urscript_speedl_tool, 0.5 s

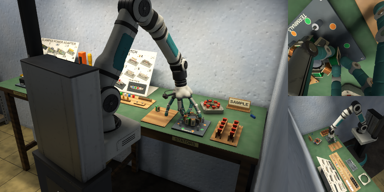R 212 587 1125, 16 98 -12, 48 3 88, 20, tips 0 -17 145, 90 -29 145, 8 13 145, -12 18 146, -89 -29 145. Base. Camera 644, 0 40 92, 100 0 0

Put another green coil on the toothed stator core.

speedl(in_tool([0.032, 0.030, -0.014, 0.00, 0.00, 0.00]), a=5)
rq_move(215)
set_thumb([0.000, -0.004, 0.001])
set_index([0.021, -0.008, -0.013])
set_middle([0.005, 0.005, 0.001])
set_ring([-0.001, -0.001, 0.000])
set_little([-0.024, -0.008, -0.014])
set_base([0.000, 0.000, 0.000])
